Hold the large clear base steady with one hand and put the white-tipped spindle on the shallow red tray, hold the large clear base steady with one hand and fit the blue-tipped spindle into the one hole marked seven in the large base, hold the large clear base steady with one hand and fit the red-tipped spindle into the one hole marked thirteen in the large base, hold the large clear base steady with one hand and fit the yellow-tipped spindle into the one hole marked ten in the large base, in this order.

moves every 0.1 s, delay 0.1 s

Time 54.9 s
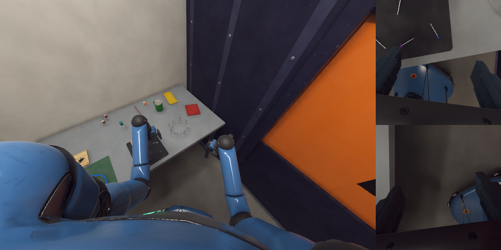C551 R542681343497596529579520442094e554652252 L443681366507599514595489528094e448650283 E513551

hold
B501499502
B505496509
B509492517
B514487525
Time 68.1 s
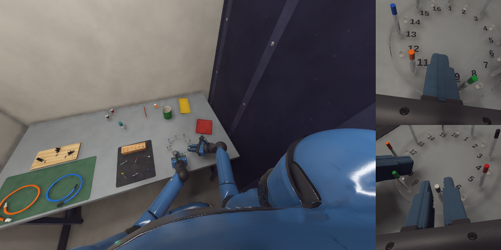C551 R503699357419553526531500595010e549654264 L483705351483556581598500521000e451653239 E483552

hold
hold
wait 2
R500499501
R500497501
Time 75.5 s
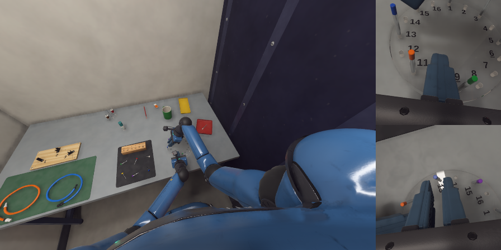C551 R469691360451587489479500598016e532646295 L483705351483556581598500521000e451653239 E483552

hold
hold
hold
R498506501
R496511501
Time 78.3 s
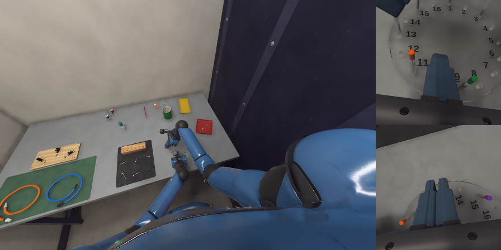C551 R464694359451586490479500598005e531645295 L483705351483556581598500521000e451653239 E483552

R501480501
R505475501
R521480500
R537488499
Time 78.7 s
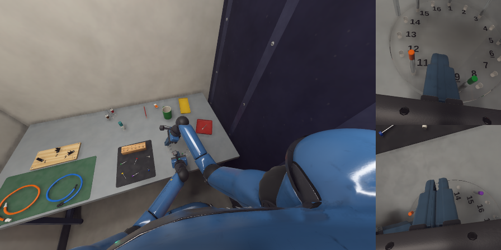C551 R466685359451586490479500598005e531645295 L483705351483556581598500521000e451653239 E483552

R546495498
R549500498
R549502498
R548502499
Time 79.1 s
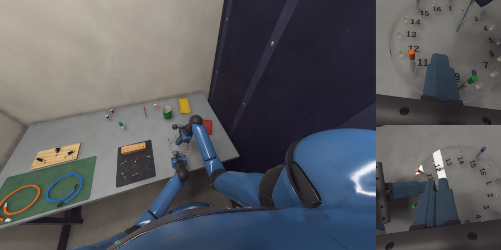C551 R489683357450586490479500598005e540649289 L483705351483556581598500521000e451653239 E483552

R541508499
R531514499
R517519500
R506521501
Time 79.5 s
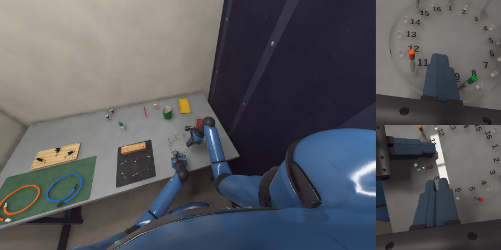C551 R502687357450586489479500598005e544650286 L483705351483556581598500521000e451653239 E483552

R501519501
R500516501
R500509501
hold
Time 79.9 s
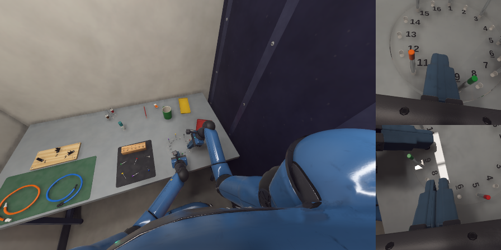C551 R503695357451586489479500598005e545651285 L483705351483556581598500521000e451653239 E483552

hold
hold
hold
R499500501
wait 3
R500501500
R500503500
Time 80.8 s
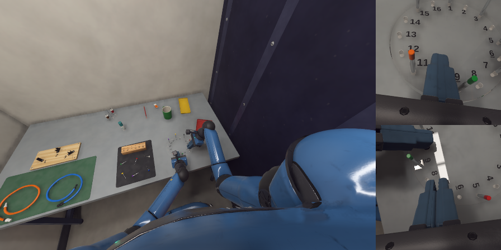C551 R503695357451586489479500598005e545651285 L483705351483556581598500521000e451653239 E483552

R500504500
R500504501
R500504501
R500505501
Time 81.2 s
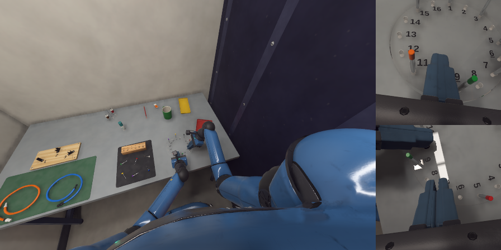C551 R503696357451586489479500598005e545651285 L483705351483556581598500521000e451653239 E483552

hold
hold
hold
R500503501
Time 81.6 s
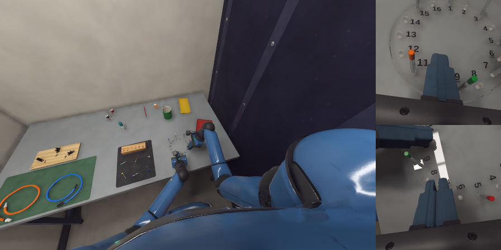C551 R503697357451586489479500598005e545651284 L483705351483556581598500521000e451653239 E483552

R500506501
R500507501
R500506501500500500510
hold
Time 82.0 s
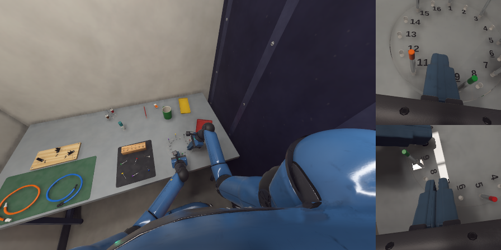C551 R503700357451586489479500598005e545651285 L483705351483556581598500521000e451653239 E483552

hold
hold
hold
hold
